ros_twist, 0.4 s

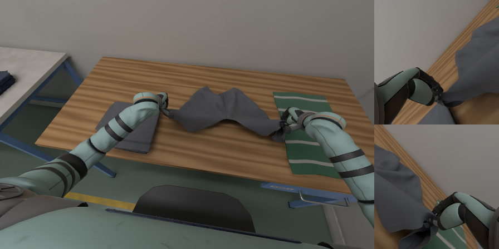R 495 -343 942, 18 0 -98, 98 -2 18, 0, tips 14 35 103, 17 47 105, 3 47 105. L 502 172 943, 18 0 -98, -98 2 -18, 0, tips 9 -40 101, 17 -45 104, 2 -48 106. Base. Head 8 55. Camera 79 9 1474, 54 8 -84, 14 -99 -1

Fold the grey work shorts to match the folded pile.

right_twist: {linear: {x: -0.107, y: 0.005, z: -0.079}, angular: {x: 0.00, y: 0.13, z: 0.00}}
right_gripper: {position: 0.000}
right_thumb: {thumb_x: 0.000, thumb_y: 0.000, thumb_z: 0.000}
right_index: {index_x: 0.000, index_y: 0.000, index_z: 0.000}
right_middle: {middle_x: 0.000, middle_y: 0.000, middle_z: 0.000}
left_twist: {linear: {x: -0.106, y: -0.004, z: -0.079}, angular: {x: 0.00, y: 0.13, z: 0.00}}
left_gripper: {position: 0.000}
left_thumb: {thumb_x: 0.000, thumb_y: 0.000, thumb_z: 0.000}
left_index: {index_x: 0.000, index_y: 0.000, index_z: 0.000}
left_middle: {middle_x: 0.000, middle_y: 0.000, middle_z: 0.000}
cmd_vel: {linear: {x: 0.000, y: 0.000}, angular: {z: 0.000}}
head: {pan: 0.00, tilt: 0.00}
